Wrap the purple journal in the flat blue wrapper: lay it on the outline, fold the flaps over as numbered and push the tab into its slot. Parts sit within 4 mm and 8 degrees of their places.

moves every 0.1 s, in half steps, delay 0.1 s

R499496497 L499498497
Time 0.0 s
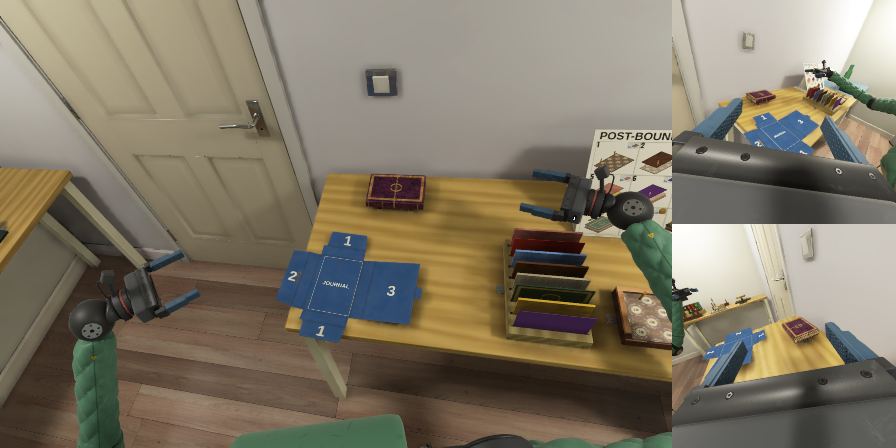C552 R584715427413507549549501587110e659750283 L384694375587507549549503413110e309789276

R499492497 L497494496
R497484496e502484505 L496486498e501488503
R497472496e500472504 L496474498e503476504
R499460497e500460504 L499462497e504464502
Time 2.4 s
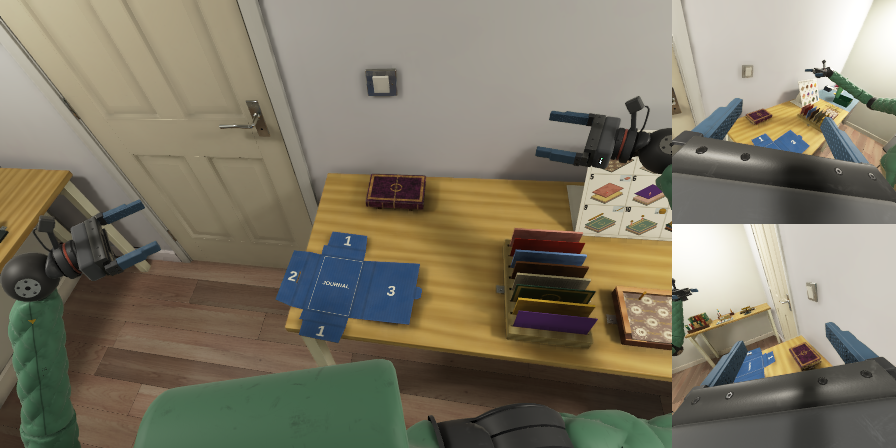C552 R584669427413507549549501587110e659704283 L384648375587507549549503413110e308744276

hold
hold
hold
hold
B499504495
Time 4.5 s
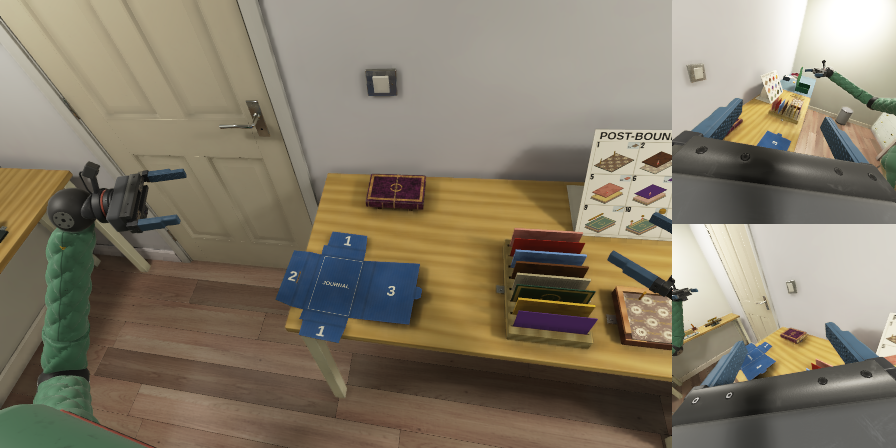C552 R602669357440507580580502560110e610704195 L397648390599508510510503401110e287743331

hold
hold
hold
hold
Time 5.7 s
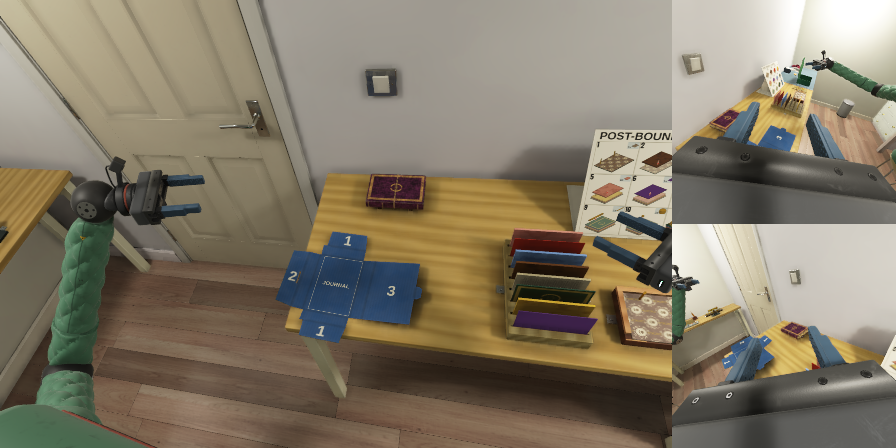C552 R595677369436514575576499565066e616693205 L405658400599514507507504400066e290742336

R474524538496494491500e497550568 L527534532502502510500
R470530545496492491500e488578586 L530542538502502510500
R465540560494490490500e482584605 L540552550501504512500
R457550575491488486500e484568615 L549564563500504513500
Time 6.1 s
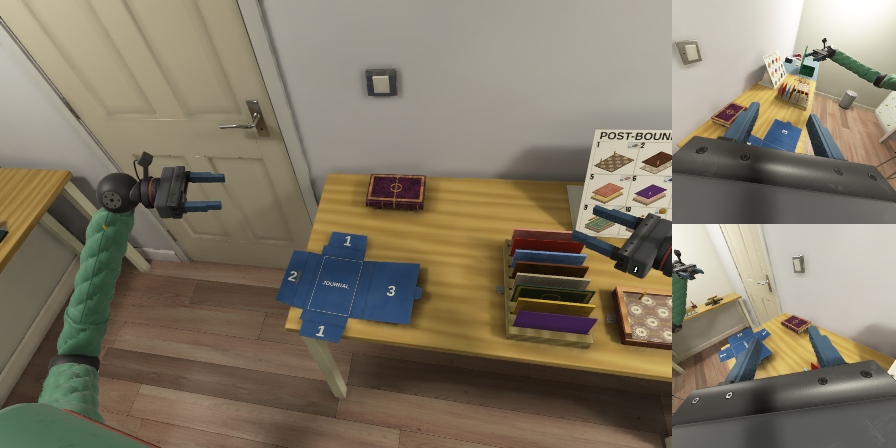C552 R590683377433520571572497569066e615701215 L411665407598521505504505400066e293741339

R455552580492488485500 L551568567501506516500
R453552579492486485500 L552570565501506516500
R454552577491486486500 L551568562501504516500
R455550574491488486500 L550566561501504516500
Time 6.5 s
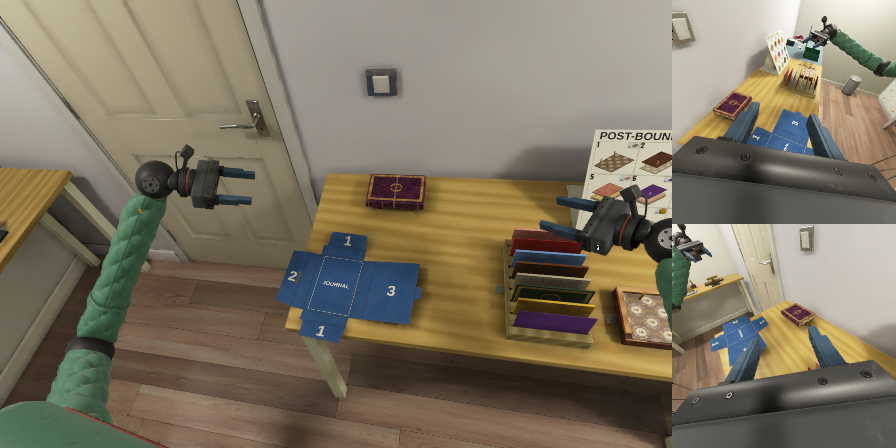C552 R580696396428532562564495577066e611714243 L424682423595532500499505400066e303740350

R455552576492488485500 L550568564501504516500e561498547
R457550575492488485500 L550566564501504516500e566498547
R456550577491486486500 L550566564501504516500
R456552577491486486500 L550566564501504516500
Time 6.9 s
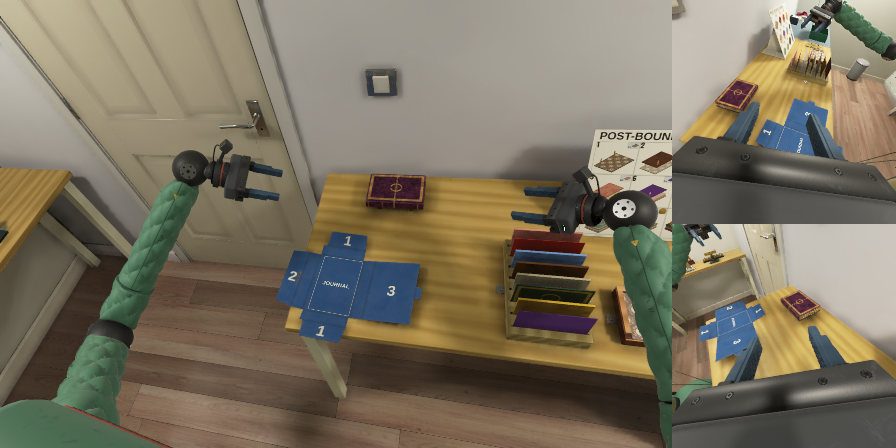C552 R571708413426543552555494583066e605717265 L435697437590544497494505400066e315739360

R456552577492488485500 L550568564501504516500
R456550577492488485500 L550566564501506516500
R456550577492488485500 L550564564502506514500
R456550577492488485500 L552566565502504514500
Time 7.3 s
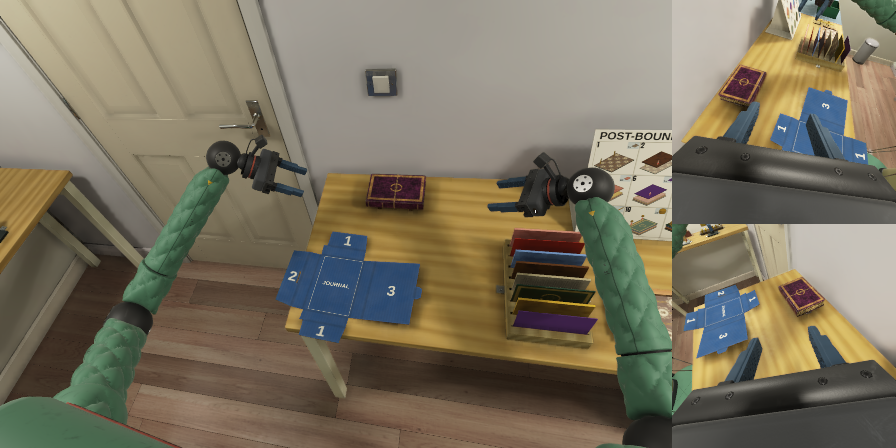C552 R563719428426552543547494588066e600718280 L445711449585553493490504401066e324737367

R458552577492488485500 L552568565501504516500e585484544
R458552577492486485500 L551566567501504516500e590480544
R458552577491486486500 L552566565501504516500e593476543
R456550577491488486500 L550566564503504517500
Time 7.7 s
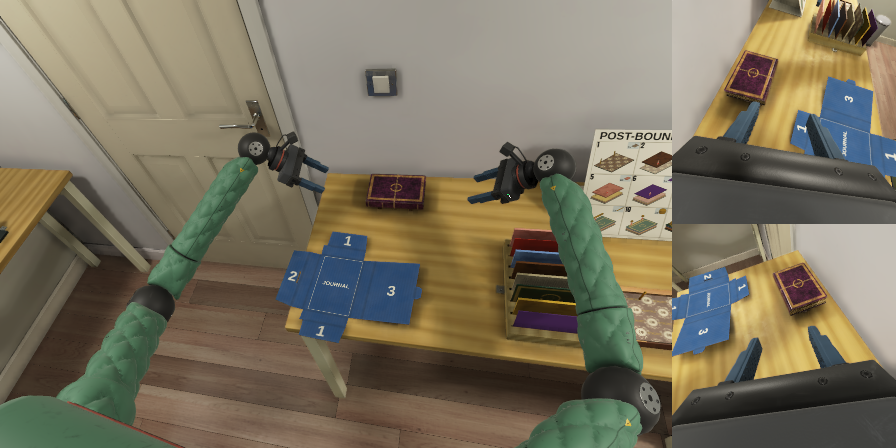C552 R555731445428562532537495593066e589715302 L457726464578562490485502401066e339733375

R455550578492488485500 L552566565503504517500
R460548574494488486500 L549562563502504514500
R460546574494488486500 L550560561502504514500
R466540561494490486500 L541552552502504514500
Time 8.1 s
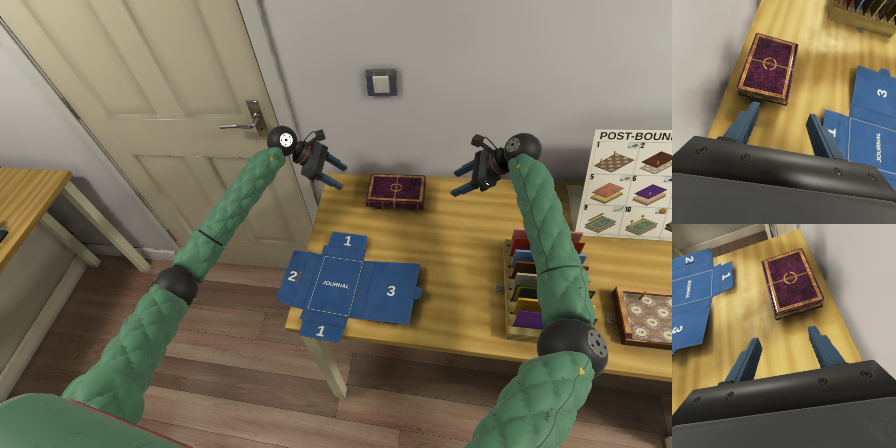C552 R545744464432571519526499597066e569707329 L470742480569571487481501402066e362724385

R475526541497494489500 L528534537502502510500
R486512520498496495500 L515516519502500505500
R495502504
L501496498
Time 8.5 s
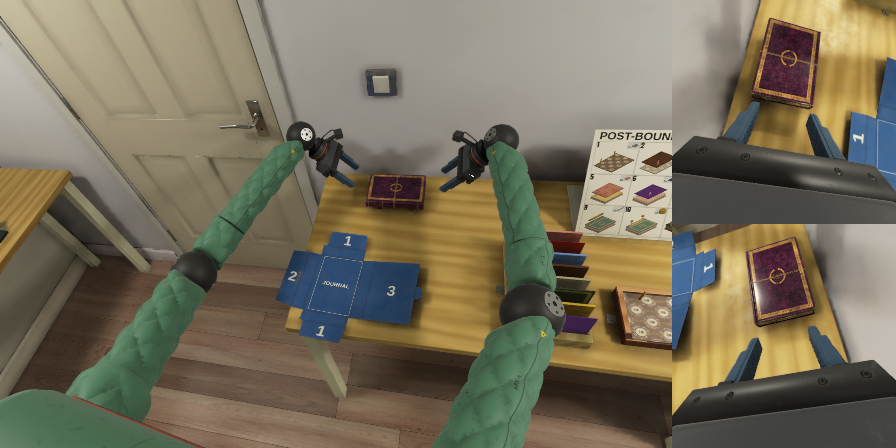C552 R541750472436575514521500598066e560703337 L475750487564575486479500402066e370720388

hold
hold
hold
L498496499
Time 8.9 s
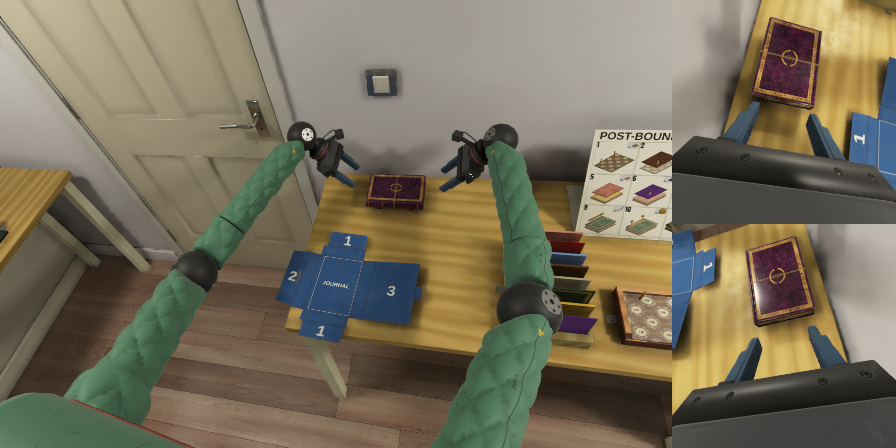C552 R541750473436575514521500598066e559702338 L475750487564576486479500402066e370719388

L498492499
hold
hold
L497496496
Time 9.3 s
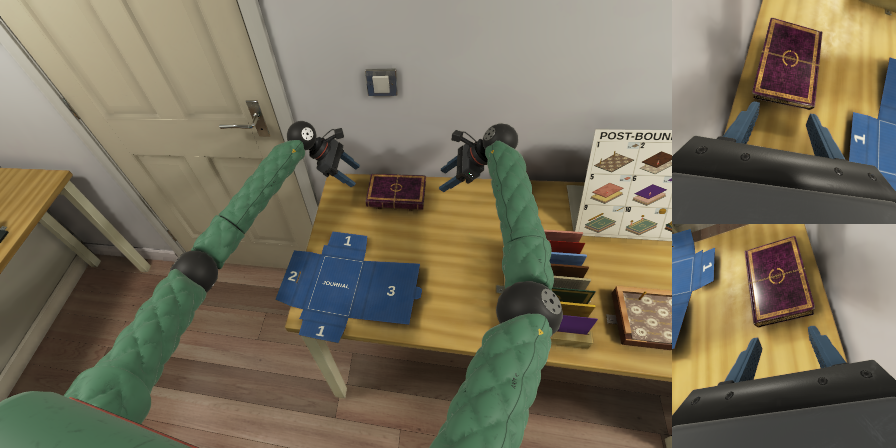C552 R541750473436575514521500598066e560702338 L475749487564575486479500402066e370719388

hold
R497496496 L499498497
R492506498501500498500 L502508496
R487520500500500496500 L505520496501500503500
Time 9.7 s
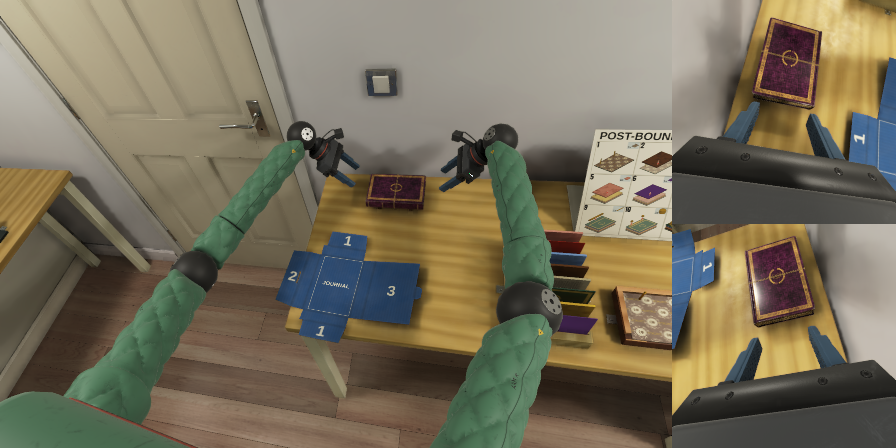C552 R541750473436576514521500598066e560702338 L475750487564575486479500402066e370719388

R479544502498500495500 L507544495501500507500
R471560503497500492500 L513564493503498508500
R462560503499500493500 L519562489503498508500
R460542504501500494500 L522544491e558504496
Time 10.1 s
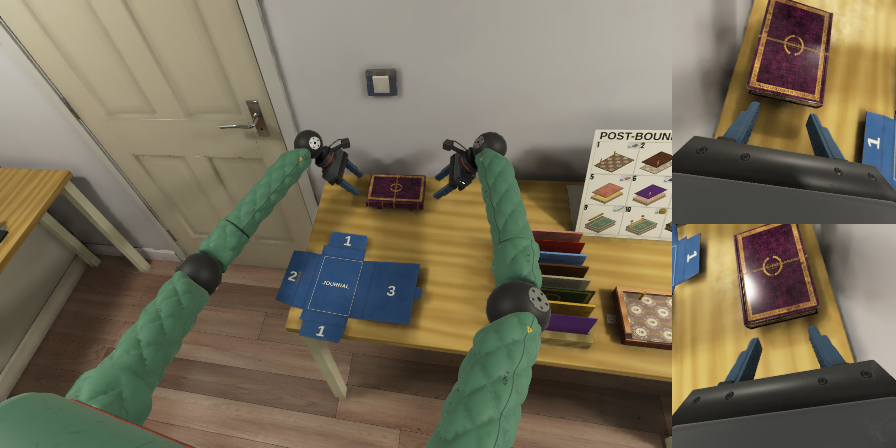C552 R535762474440579513521500598066e554705340 L478762486560579488480500402066e373722386

R466522501500500496500 L525522490501500503500e558496501
R470504501 L526508489
R480496499 L518494496
R485494499 L512496495
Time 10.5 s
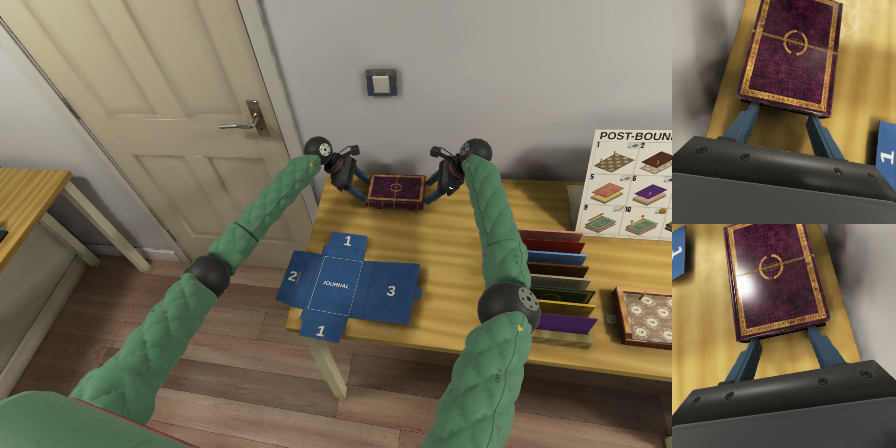C552 R529766475441580512521500598066e551707341 L483766485559580488480500402067e377723386

L509496496500500500500
hold
hold
hold
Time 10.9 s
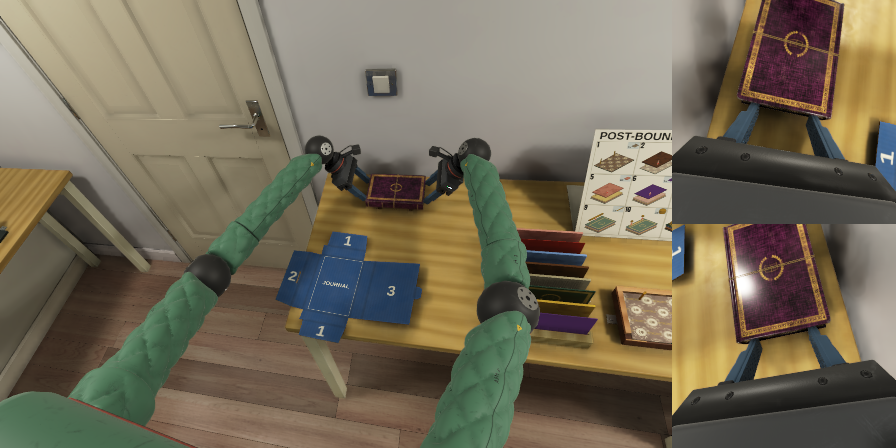C552 R529766475442580512520500598066e551707341 L483766485558580488480500402066e378722386

R487486498 L508488493
R488476496 L508478493
R483462489501504503500 L505464491501504498500
R478456477501510503500 L500456487499510497500
R466466458501518503500 L495464479499518497500
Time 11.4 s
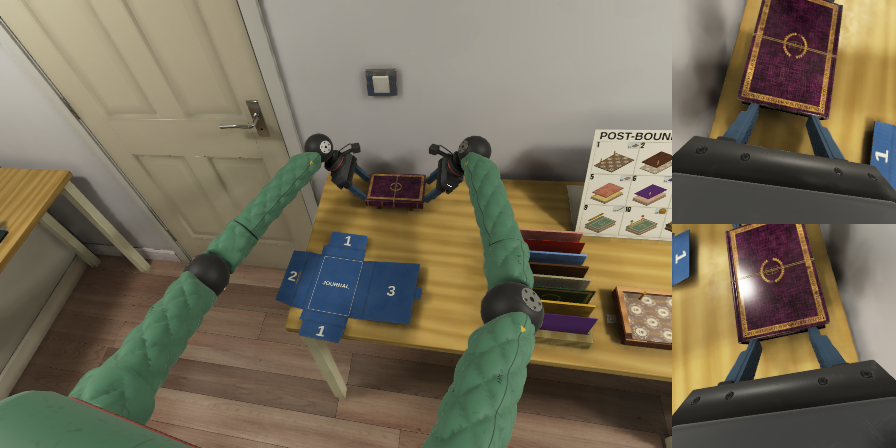C552 R529762474442580513522500598066e554707339 L483763484558580487478500402066e377721387

R457482440501524503500 L490480472501524498500
R448494426501530503500e547560430 L486492466501530498500
R440496420501534503500e544560423 L483494462499534497500
R434498414501536503500e540552426 L482496460499536497500
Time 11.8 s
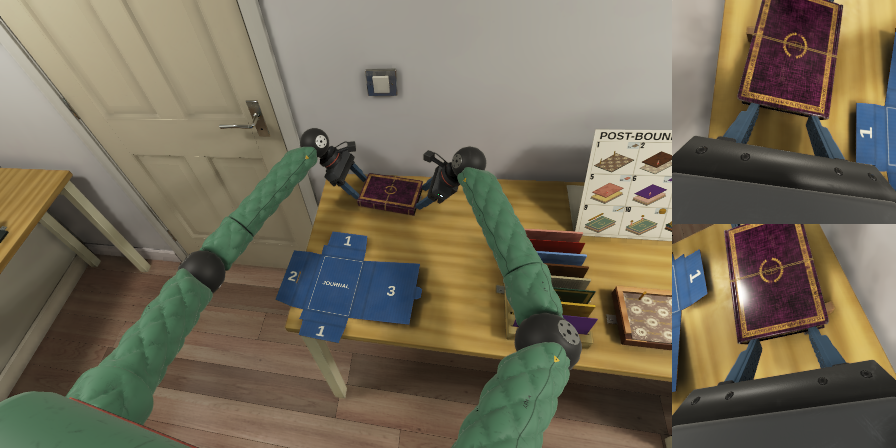C552 R522759463446581523538500592066e569716323 L478759480555581478462500407067e375719388

R430496413501538503500e533544431 L483498458499538497500
R427496413501538503500 L484498456499538497500
R426496417501536503500 L485498454499538497500
R425500419501536503500 L487498451498538499500
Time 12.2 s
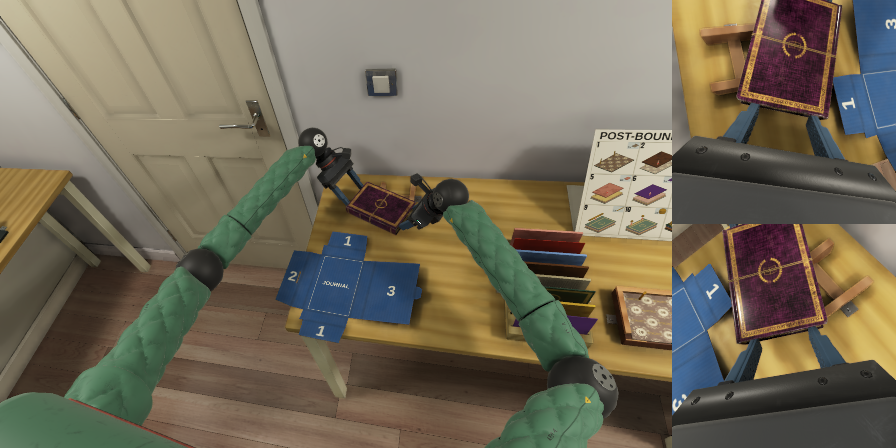C552 R509759442456581539565499576065e582726302 L472759472545581462435500424067e374718389

R422500420503536504500 L490498450496538498500
R423498422503536504500 L491498448497536496500
R420498423501536503500 L492498444497536496500
R418498427501536503500 L493498443498538499500e513488505
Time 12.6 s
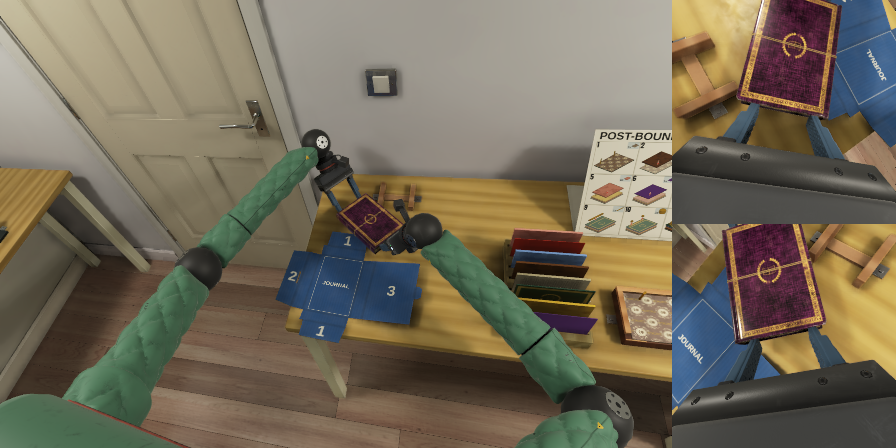C552 R497760427467581549582499557066e583731294 L469759465534580451418500442067e373717389

R419498429503538504500 L494500441498538499500e505476512
R419498434503538504500 L493498438496538498500e497468514
R422498438502536501500 L493500436496536498500e494466515
R421500439502536501500 L493498434496536498500e494464515
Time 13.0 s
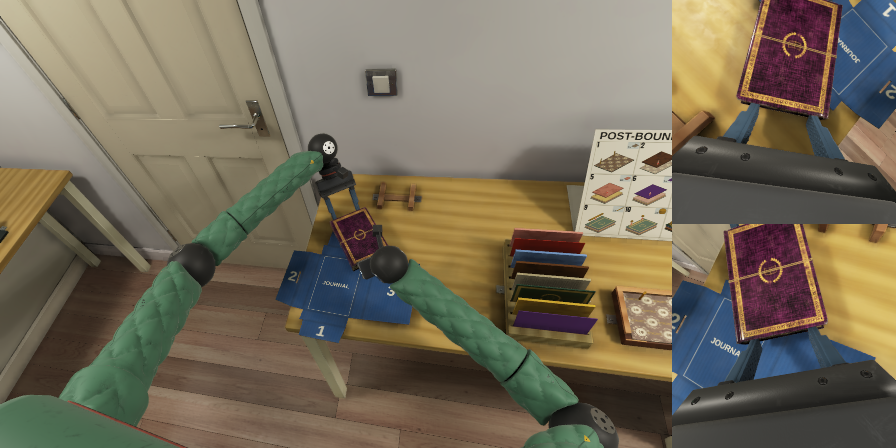C552 R482760410481580556595500532066e577742290 L466760455519581444405500468066e370713391

R421500439502538501500 L494500429496538498500e495464513
R426500447504536502500 L495500430496536498500e498464513
R433498455504532500500e437532526 L494500432496532498500e498466513
R439498462503528499500e480474562 L494500436496528500500e501468512
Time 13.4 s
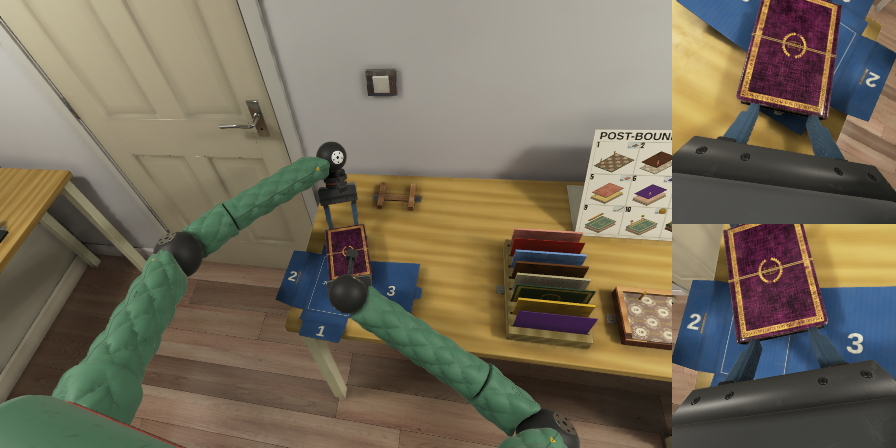C552 R466760396498580559600500504066e563754291 L463760443502581441400500496067e364704394

R437498461502530501500e503426600 L494500432497530501500e503464513
R436504458502532501500e494416612 L494502427497532501500e503460513
R449514467503526499500e483440586 L493516436496526500500e506480505
R468524484503516499500e486460554 L493526452496516500500e512506499
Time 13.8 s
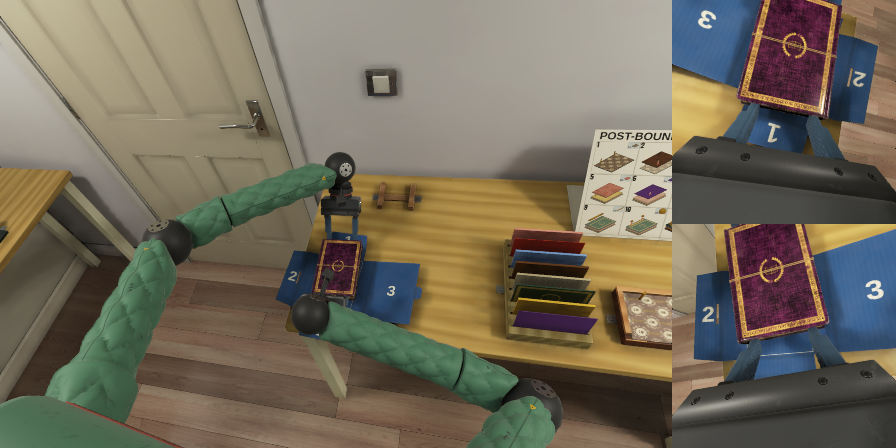C552 R453761385512580558598500480066e560745308 L462761432488581443402500520067e361695397

R486526497502506501500e498476526 L498526470496506500500e516520495
R500520504e506484510 L501520480
R504508509 L503510486
R504500509503498499500
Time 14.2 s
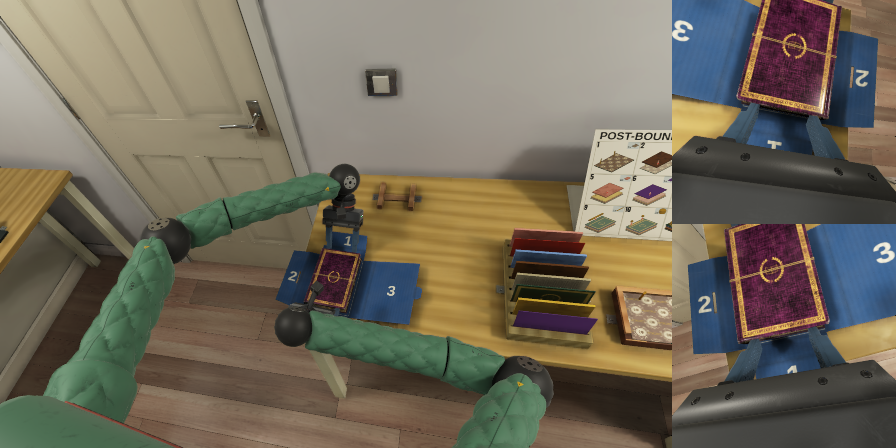C552 R448767381517580557596500472066e558739315 L461766427484581443404500528067e362695397

hold
hold
R504502509e509484505 L500502487
R506506510e515474510 L502508487
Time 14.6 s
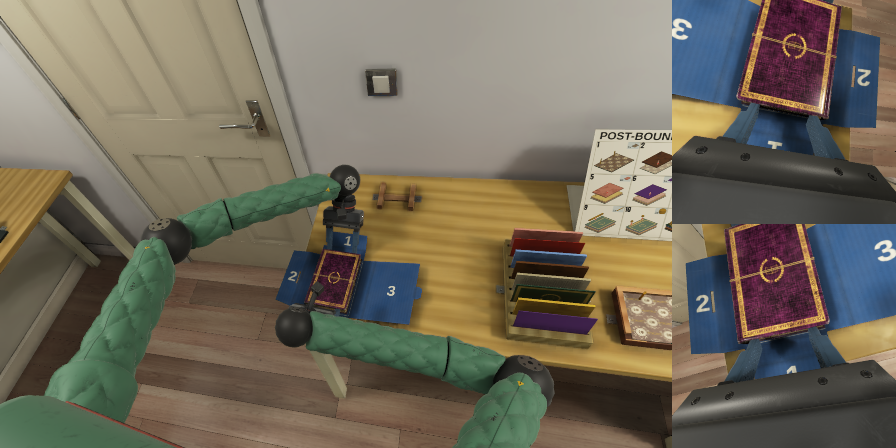C552 R448767381517580557596500472066e558739315 L461766427484581443404500528067e361695397

R506508510e516472513 L502510487
R506510510e515474514 L500512487497496501500
R506506510503498499500e513474514 L500510487
R504502509503498499500e512474513 L500506487
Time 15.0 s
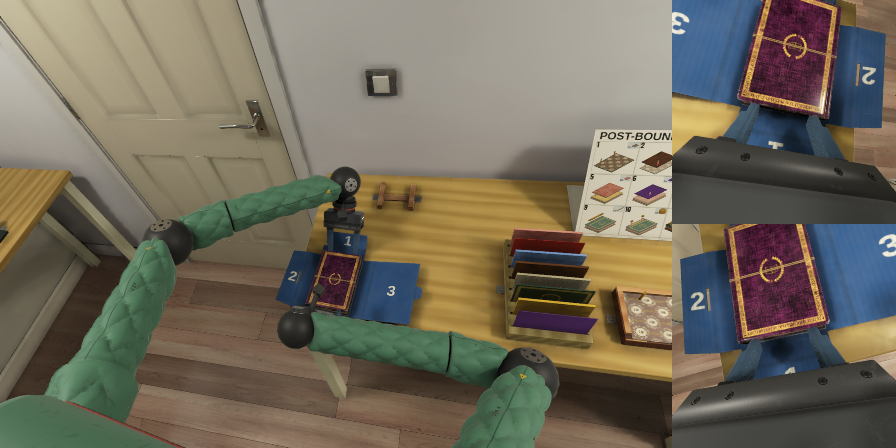C552 R448770381516580557596500473066e560735317 L461769427484581443404500527067e362696397

R504500509e507482508 L500502487
hold
hold
hold
R503498504e505488507 L502498492
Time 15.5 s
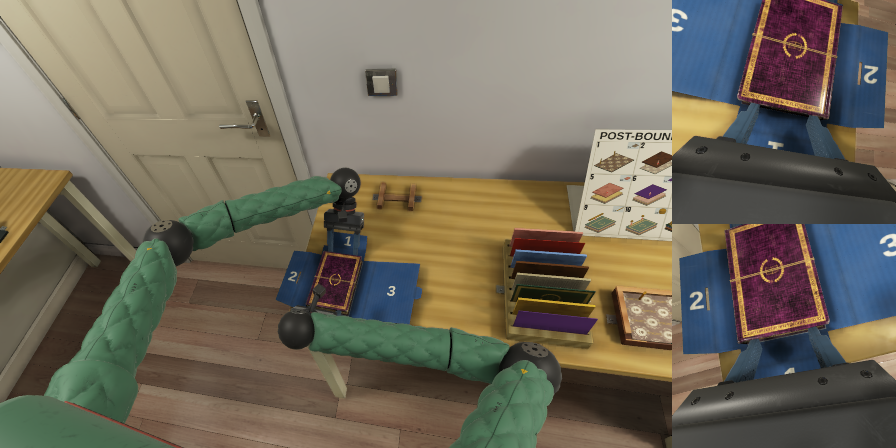C552 R449770381516580557596500473066e561732319 L461770427484581443404500527067e362696396

R500498496503498499500e509476514 L504496500
R498492479499494497500e513460522 L508494520500498500500
R498486461494488495540e517444529 L511488535503500499500
R502482456491480491540e521426533 L514484539507500499500
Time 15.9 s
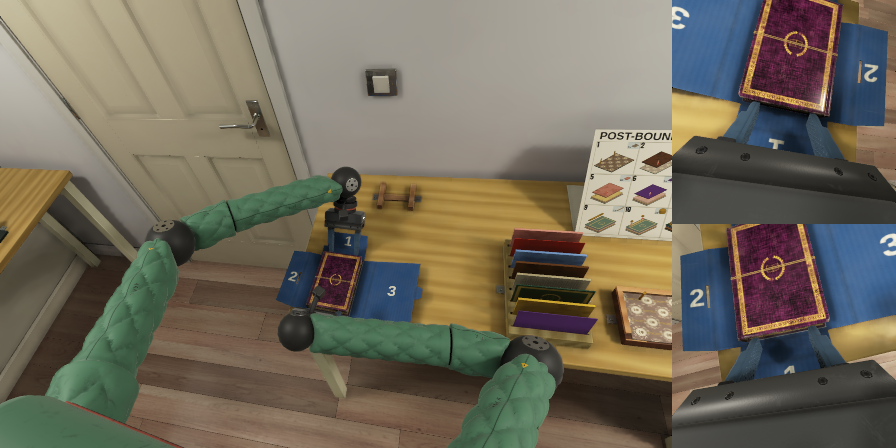C552 R448770379516580558597499475066e562727322 L462769429484580442404500526066e364696397

R508480459488474487540e523416534 L512482538511500497500
R510478463485472486540e523428525 L511484535511500497500
R511480465483472485540e520448513 L510486532511502497500
R513484471485472486540e522458505 L511490531513500497500
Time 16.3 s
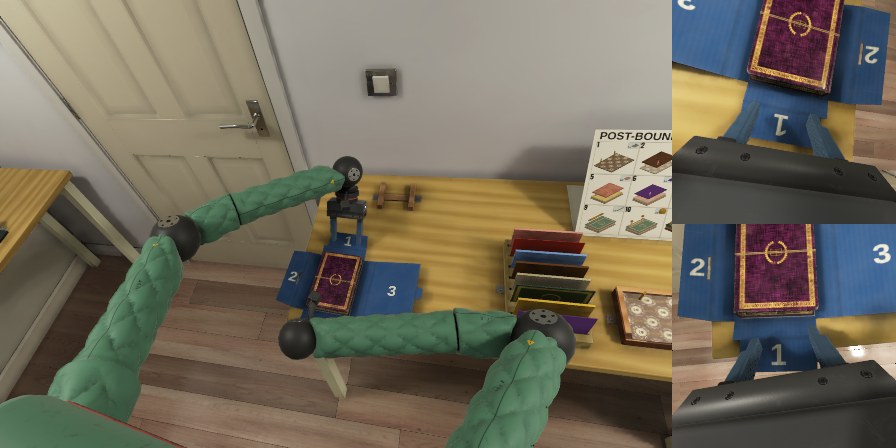C552 R449766371513583554599489492066e566712329 L464767437486584447404500526066e368693398

R515486474485472486523 L510492530511500497500
R516488477485472486500 L510494530510500498500
R515492479485472486500 L510496530510500498500
R516498481487472486500 L510504525510500498500
